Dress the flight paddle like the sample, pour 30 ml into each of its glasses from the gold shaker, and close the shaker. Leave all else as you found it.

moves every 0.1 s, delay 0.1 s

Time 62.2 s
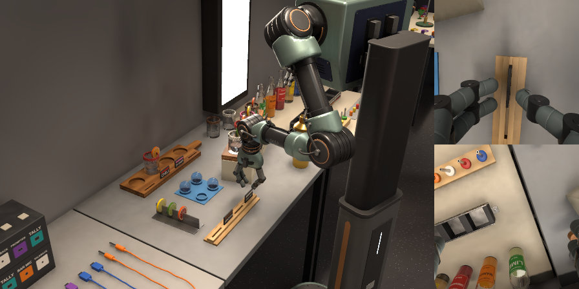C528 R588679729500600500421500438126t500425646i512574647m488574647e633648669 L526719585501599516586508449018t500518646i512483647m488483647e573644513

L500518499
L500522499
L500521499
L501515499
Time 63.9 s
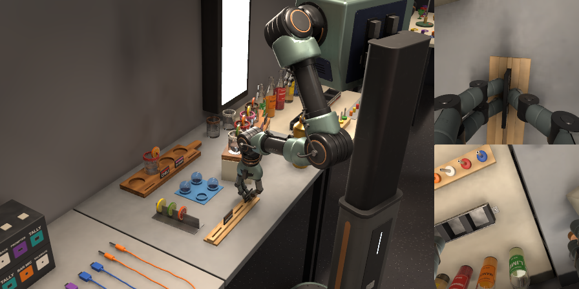C528 R588679729500600500421500438126t500425646i512574647m488574647e633648669 L526730585500599516586508449001t500509647i512491647m488491648e571646516

Lt500492496i500504498m500506497
Lt500491496
Li500504498m500506498
L500495499i500505498
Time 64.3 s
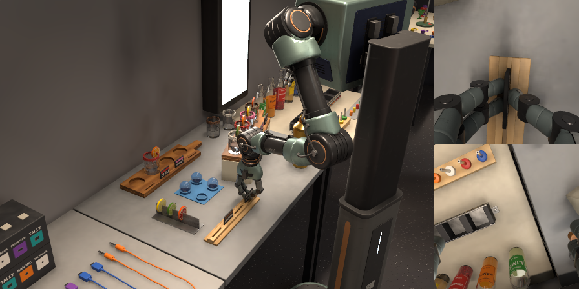C528 R588679729500600500421500438126t500425646i512574647m488574647e633648669 L526730585501599516586508449000t500509646i512491647m488492647e571646516

L500487499
L495479500
L485475502499500499500
L470478504
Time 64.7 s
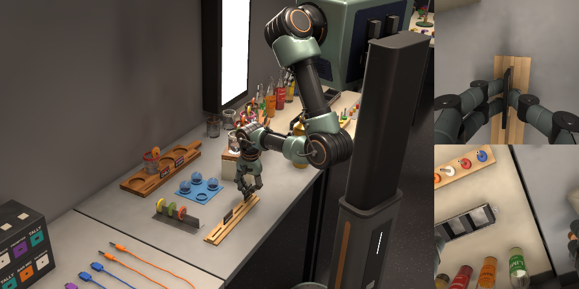C528 R588679729500600500421500438126t500425646i512574647m488574647e633648669 L524723585501599515586507449000t500509646i512491647m488492647e568646514

L456488506498500500500
L447496506497500500500
L444498507
L447496507498500500500
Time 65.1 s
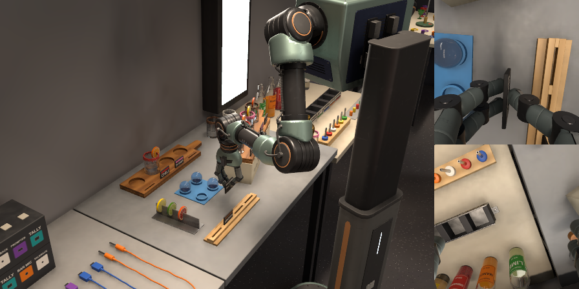C528 R588679729500600500421500438126t500425646i512574647m488574647e633648669 L503720588501599512586505449000t500509646i512491647m488492647e544649514

L448494508498500502500
L449493508498500503500
L449492509499501503500
L447492510499501503500
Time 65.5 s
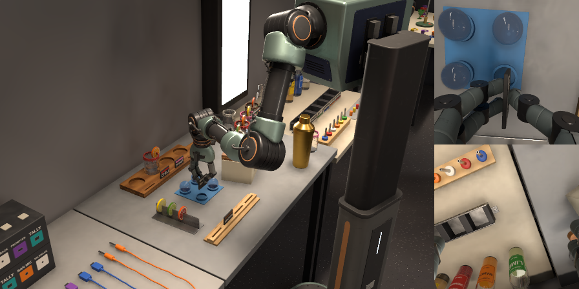C528 R588679728500600500421500438126t500425646i512574647m488574647e633648669 L481717592499600509585506448000t500509646i512491647m488492647e524649520

L448494510499500503500
L448497511498500502500
L448500511498500502500
L448502512
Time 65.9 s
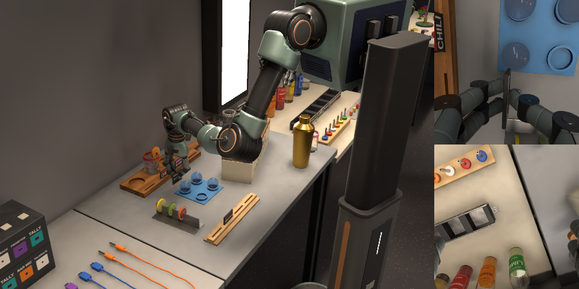C528 R588679728500600500421500438126t500425646i512574647m488574647e633648669 L459716596496600507585507448000t500509646i512491647m488492647e512649531

L448503512499500502500
L453506511
L462512509
L474515505499500501500
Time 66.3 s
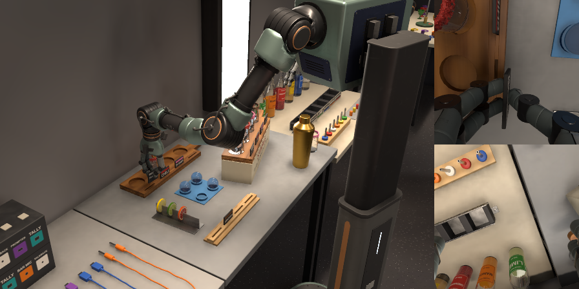C528 R588679728500600500421500438126t500425646i512574647m488574647e634648669 L440719601495600506585507448000t500509646i512491647m488492647e504647543

L489515502
L498510500
hold
hold
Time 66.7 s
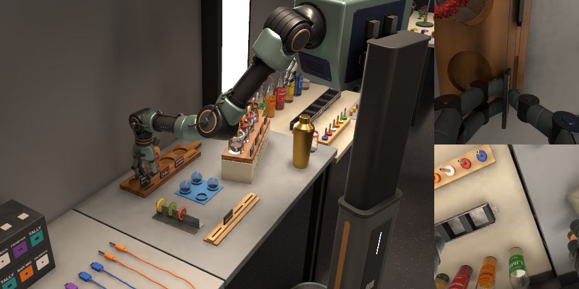C528 R588679728500600500421500438126t500425646i512574647m488574647e634648669 L435724602495600505585507448000t500509646i512491647m488492647e500646552

L501499499
hold
L502501499501501501500
L504503498502502502500
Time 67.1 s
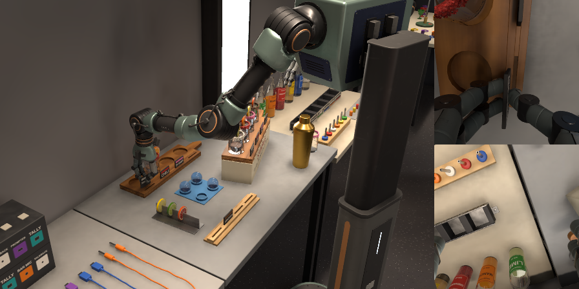C528 R588679728500600500421500438126t500425646i512574647m488574647e634648669 L435725602494600506585508447000t500509646i512491647m488492647e500646552

L505504497501502502500
L505503498
L504502500
L504501502
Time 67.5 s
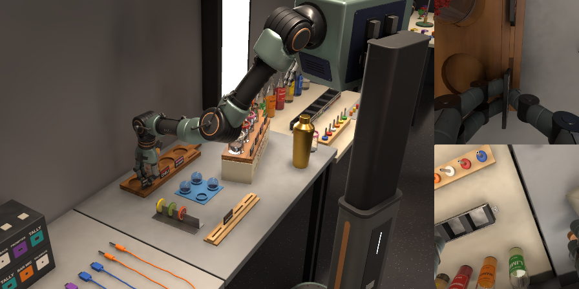C528 R588679728500600500421500438126t500425646i512574647m488574647e634648669 L437726601493600507583510446000t500509646i512491647m488492647e502647550

L505500502
L505500503
L504500503501500500500
L503500503
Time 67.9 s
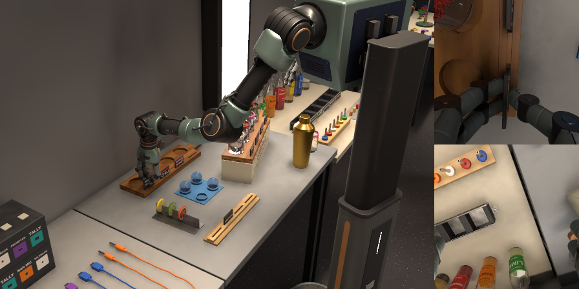C528 R588679729500600500421500438126t500425646i512574647m488574647e634648669 L438727603493600507583510446000t500508645i512491647m488492647e503648551

L502500501502500499500
L500501500504500498500
L499502498506500496500
L499502497507500496500
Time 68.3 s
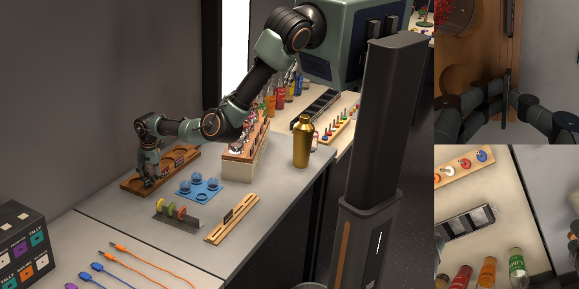C528 R588679728500600500421500438126t500425646i512574647m488574647e634648669 L438728603495599511584510446000t500508645i512491647m488492647e503647551

L499502498506500497500
L500502498
L500501499
hold
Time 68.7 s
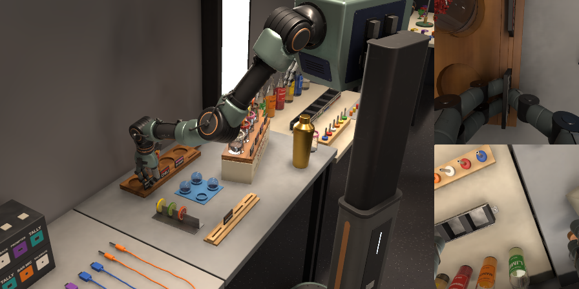C528 R588679728500600500421500438126t500425646i512574647m488574647e634648669 L438729603499598517584510447000t500508645i512491647m488492647e501646549

hold
Lt500493498i500506497m500507497
hold
Lt500497499i500503499m500503499
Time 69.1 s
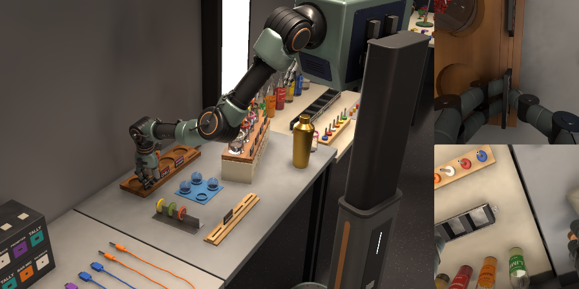C528 R588679728500600500421500438126t500425646i512574647m488574647e634648669 L438729603499598517584510447000t500509646i512492647m488492647e501646549

Lt500500499i500500501m500499500
Lt500501499i500498500m500498500
Lt500502500i500497500m500497500
Lt500504500i500496500m500496500
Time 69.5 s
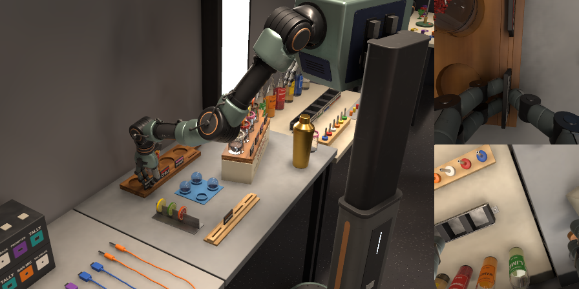C528 R588679728500600500421500438126t500425646i512574647m488574647e634648669 L438729603499598517584510447003t500510646i512490647m488490648e501646549

Lt500506500i500494500m500494500
Li500496500
Li500498499m500497499
Lm500499499
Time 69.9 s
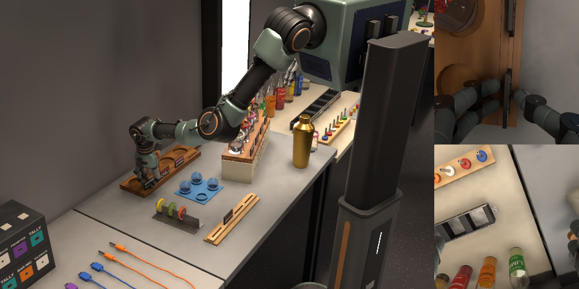C528 R588679728500600500421500438126t500425646i512574647m488574647e634648669 L438729603499598517584510447014t500516646i512485647m488485647e501646549

hold
hold
hold
L502489499t500502500i500498500m500499500
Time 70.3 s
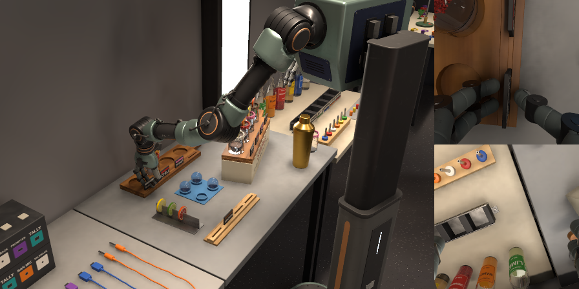C528 R588679728500600500421500438126t500425646i512574647m488574647e634648669 L438729603499598517584510447014t500516646i512485646m488485647e501646549

L502479499m500498500
L503472498
L508472494m500499500
L521480484499500500500
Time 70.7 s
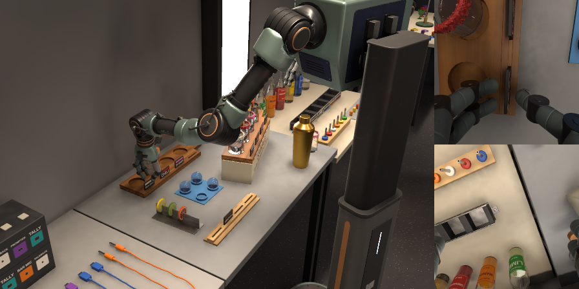C528 R588679728500600500421500438126t500425646i512574647m488574647e634648669 L439721602498598517584511447018t500518646i512483646m488483647e501646545

L536490475498500501500
L547497468497500501500
L550499466
L548501467498499500500
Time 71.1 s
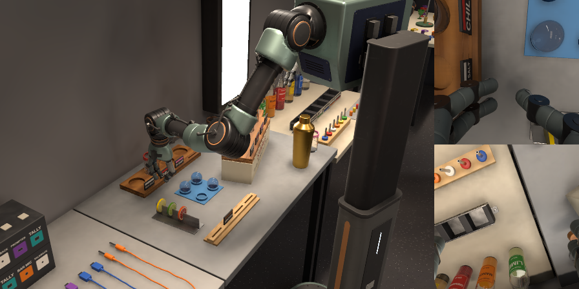C528 R588679728500600500421500438126t500425646i512574647m488574647e634648669 L456717590497599514584510447018t500518646i512483646m488483647e508644522

L549502467497499501500
L548501468497499501500
L548501467498500500500
L549501466498500500500
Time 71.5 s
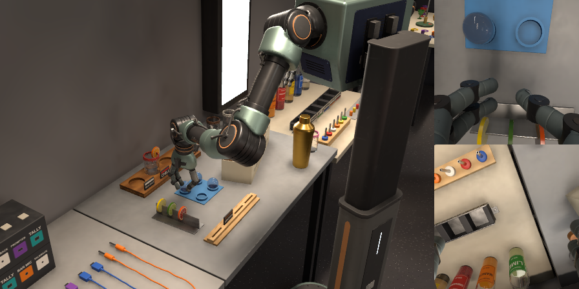C528 R588679728500600500421500438126t500425646i512574647m488574647e633648669 L474718578495599511585510447018t500518646i512483646m488483647e515639508

L548501467497500501500
L549501467497499501500
L549501467497499500500
L542501472498500500500
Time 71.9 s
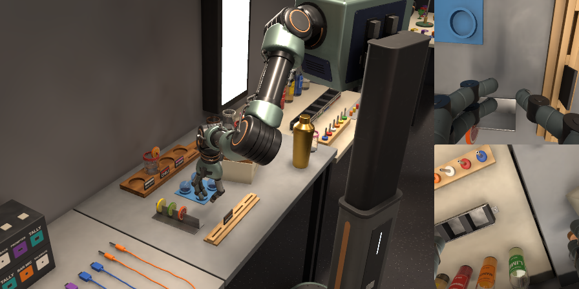C528 R588679728500600500421500438126t500425646i512574647m488574647e633648669 L497719562494600506585508448018t500518646i512483646m488483647e525626491

L534501477498500501500
L523500484
L514500490
L507500495
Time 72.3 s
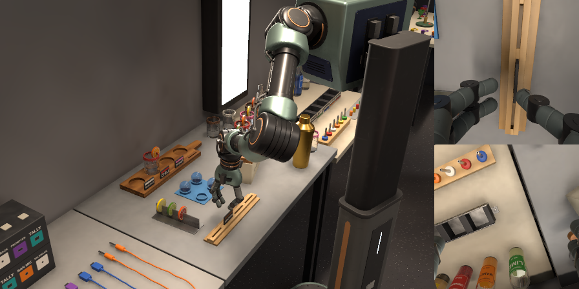C528 R588679728500600500421500438126t500425646i512574647m488574647e633648669 L507719556493600504585508448018t500518646i512483646m488483647e532623487

L503500498
hold
hold
L501509499
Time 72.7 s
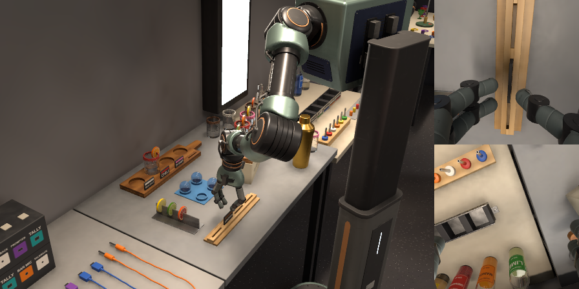C528 R588679729500600500421500438126t500425646i512574647m488574647e633648669 L508719555493600504585508448018t500518646i512483646m488483647e533622486

L502518499
L502522500
L502520500
L501515500500500500500
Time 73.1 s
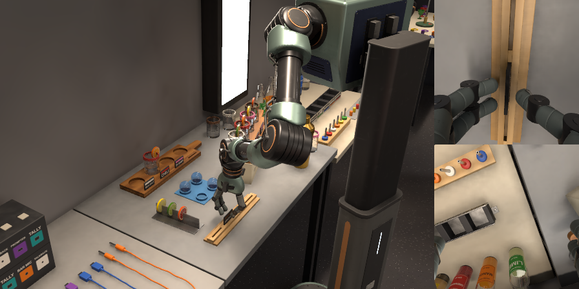C528 R588679728500600500421500438126t500425646i512574647m488574647e633648669 L508728555493600504585508448018t500518646i512483646m488483647e541629490

L501510500
L500504500
hold
hold
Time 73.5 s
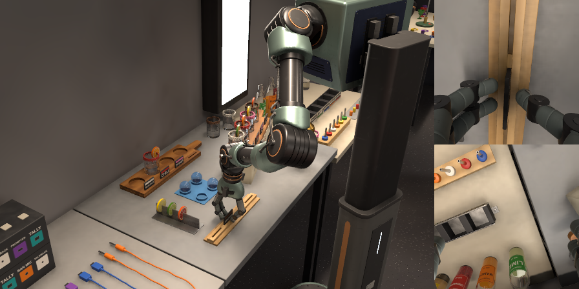C528 R588679728500600500421500438126t500425646i512574647m488574647e633648669 L508730555494600504585508448018t500518646i512483646m488483647e543631492

hold
L501500499t500495500i500504500m500504500
Lm500505500
Lt500494500i500505500m500505500
Lt500494500i500505500m500505500
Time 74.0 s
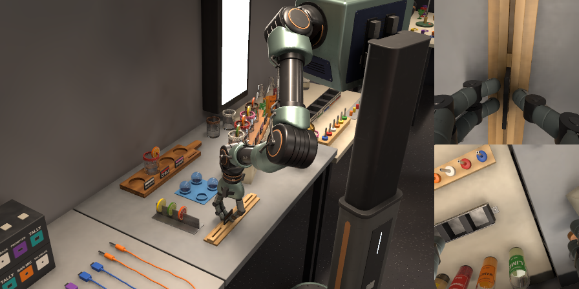C528 R588679728500600500421500438126t500425646i512574647m488574647e633648669 L508731555494600504585508448011t500514646i512486646m488486647e543631492

Lt500494500i500505500m500505500
Lt500494500i500505500m500505500
Lt500497500i500505500m500505500
Lt500497498i500501499m500502499
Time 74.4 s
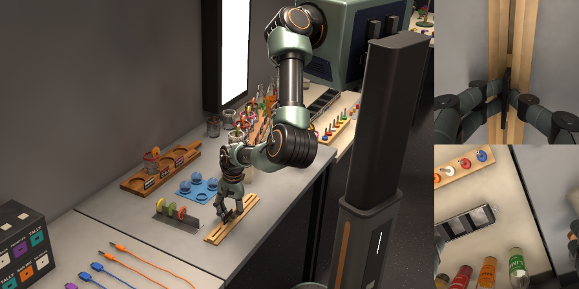C528 R588679728500600500421500438126t500425646i512574647m488574647e633648669 L508731555494600504585508448001t500509646i512490647m488491647e543631492

Lt500494497i500503498m500504498
Lt500492496i500504497m500505497
Li500505498
R501500498t500504500i500496500m500496500 L501497499
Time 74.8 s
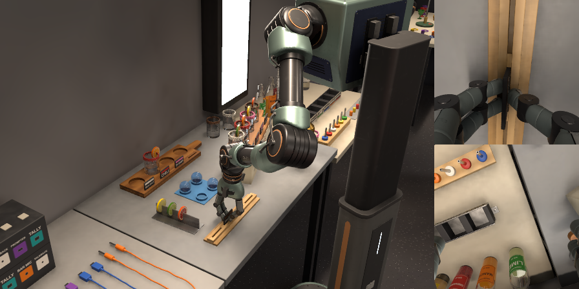C528 R588679728500600500421500438126t500425646i512574647m488574647e633648669 L508731555494600504585508448000t500508646i512491646m488491647e543631492

R503505490500501500500t500512500i500488500m500488500 L501490499
R505511480500502500500 L500482501
R507518469500503500500t500510499i500490499m500490499 L496474511
R508523462500504500500t500507500i500489500m500489500 L491472523499500500500
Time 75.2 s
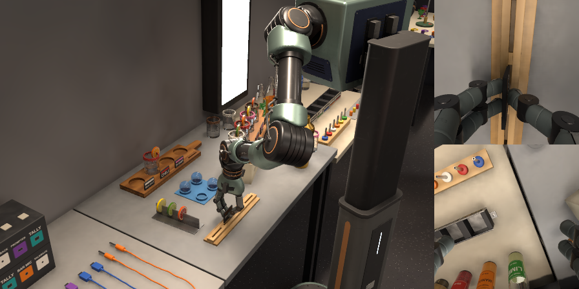C528 R589682723500600500420500440109t500436646i512562647m488562647e635650665 L508726556493600504585508448000t500508646i512491646m488491646e541629490

R509527456500505500500t500506500i500489500m500489500 L485477537
R509528456500505500500t500506500i500488500m500488500 L481485547499500501500
R510529455499505500500t500506500i500496500m500496500 L479490553499500501500
R509528457499505500500t500507500i500496500m500496500 L481493553
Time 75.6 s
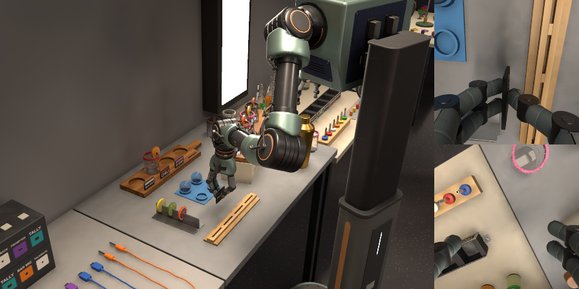C528 R593695703500600500416500446086t500445646i512549647m488549647e643658645 L500717575493600502585507447000t500508646i512491646m488491646e539643504

R509527457500505500500i500499500m500499500 L481494554499500501500
R509526458500504500500t500507501i500490500m500490500 L482494553498500501500
R508523462500504500500t500500499i500498500m500498500 L483495554498500502500
R506517471500503500500t500503500i500497500m500497500 L484497553
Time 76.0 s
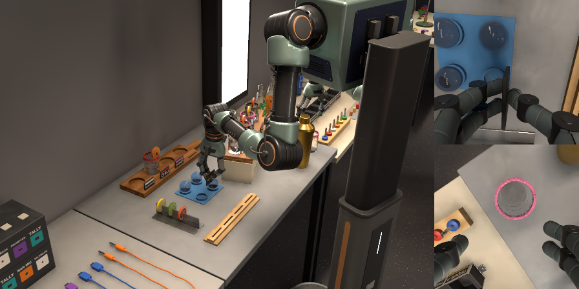C528 R597706686500600500412501452074t500452646i512543647m488543647e646660625 L492715597492600500585507447000t500508645i512491646m488491646e542657532

R504512480i500503500m500503500 L484498554499500502500
R503507487500501501500t500502500 L483498555499500502500
R502503494 L484498554498500502500
L484499553
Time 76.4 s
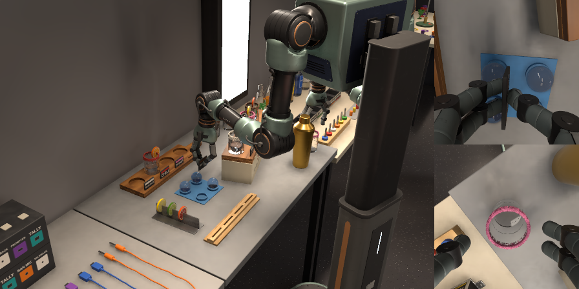C528 R598710680500600501412500453075t500453646i512546647m488546647e647659618 L484715620490599498585508447000t500508645i512491646m488491646e539659559

L483501555499500501500
L483504552499500501500
L483505550499500502500
L484506548499500502500
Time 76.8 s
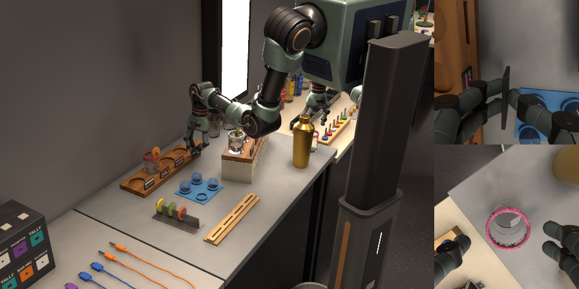C528 R598710680500600500412500453075t500453646i512546647m488546647e647659618 L477716643488599495584508447000t500508645i512491646m488491646e531653582

L487509541499500501500
L489512534
L493515523499501500500
L496515512
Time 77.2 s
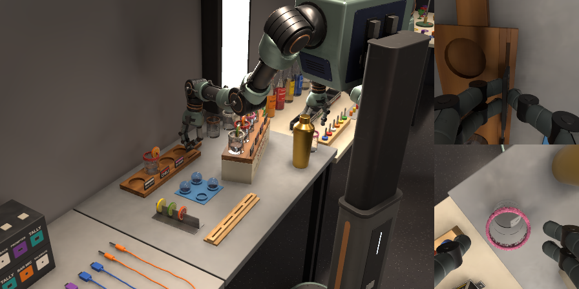C528 R598710680500600500412500453075t500453646i512546647m488546647e647659618 L472721657487599494584507447000t500508645i512491646m488491646e523645595

L499512503
L501507498
hold
L501499498
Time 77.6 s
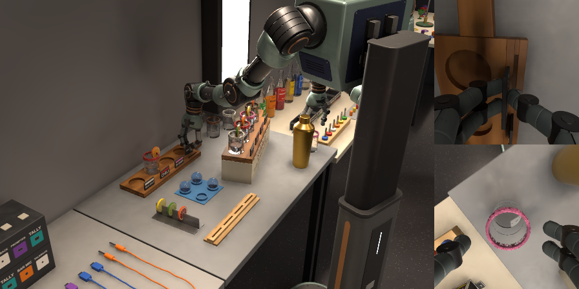C528 R598710680500600500412500453075t500453646i512546647m488546647e647659618 L471725659487599493584507446000t500508645i512491646m488491646e519639600

hold
hold
L502501498501501501500
L504503496502502502500
L505504496
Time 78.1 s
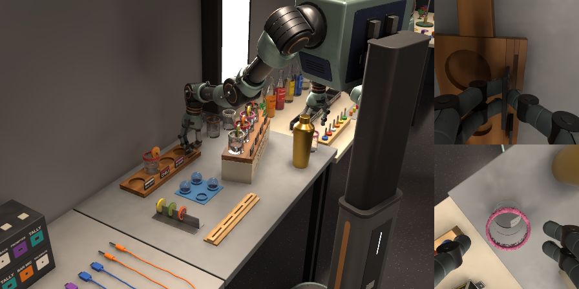C528 R598710680500600500412500453075t500453646i512546647m488546647e647659618 L472726659486599494583508445000t500508645i512491646m488491646e521641599

L504503498
L504501501
L504500502
L505500503
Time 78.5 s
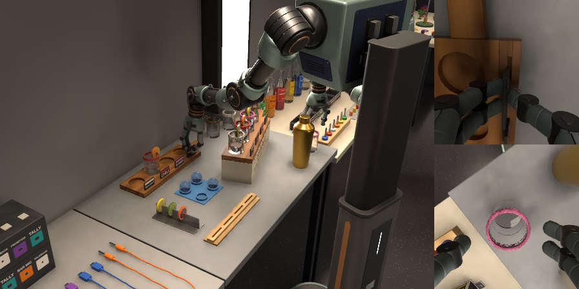C528 R598710680500600500412500453075t500453646i512546647m488546647e647659618 L473727659485599495583510445000t500508645i512491646m488491646e522642598

L505500503
L504500503
L502500502501500499500
L501501500504500498500
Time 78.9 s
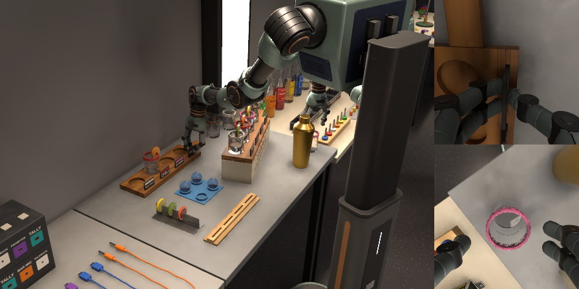C528 R598710680500600500412500453075t500453646i512546647m488546647e647659618 L474728661486599495583509445000t500508645i512491646m488491646e522640600

L499501498506500497500
L499502497507500496500
L499502498506500496500
L500502498504500497500
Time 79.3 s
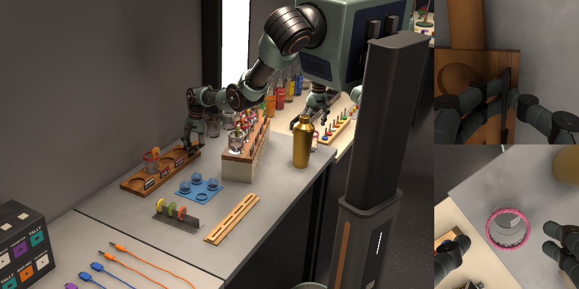C528 R598710680500600500412500453075t500453646i512546647m488546647e647659618 L474729660490599503583510446000t500508645i512491646m488491646e521643596

L500501499
L501501499
hold
hold
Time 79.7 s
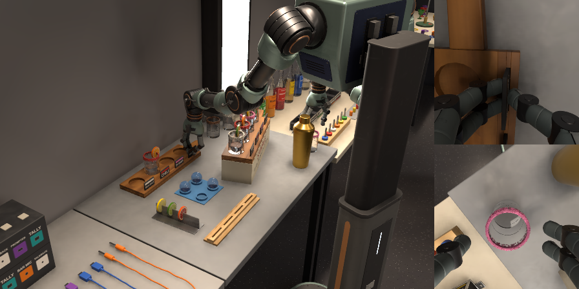C528 R598710680500600500412500453075t500453646i512546647m488546647e647659618 L474729660492600506583509446000t500508645i512491646m488491646e521644595

hold
Lt500497499i500503499m500502499
Lt500499500i500501500m500501500
Lt500502500i500498500m500499500
Lt500503500i500497500m500497500
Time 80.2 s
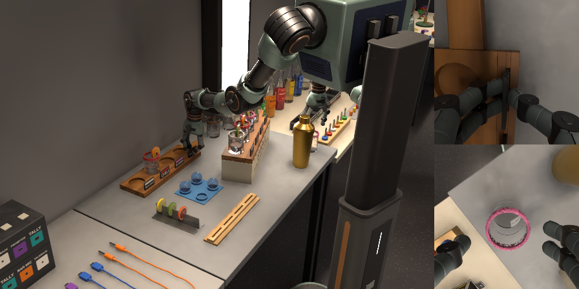C528 R598710680500600500412500453075t500453646i512546647m488546647e647659618 L474730660492600506583510446001t500509646i512490647m488491647e521644595

Lt500504500i500496500m500496500
Lt500506500i500495500m500495500
Li500497500m500497500
Lm500498500
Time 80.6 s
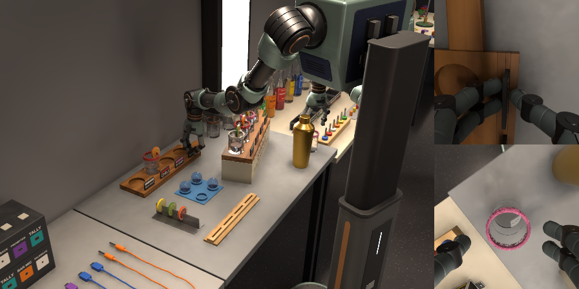C528 R598710680500600500412500453075t500453646i512546647m488546647e647659618 L474730660492600506583509446009t500513646i512486647m488487647e521644595

hold
hold
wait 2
L500489499t500508500i500492500m500492500
L500480498t500516500i500484500m500484500
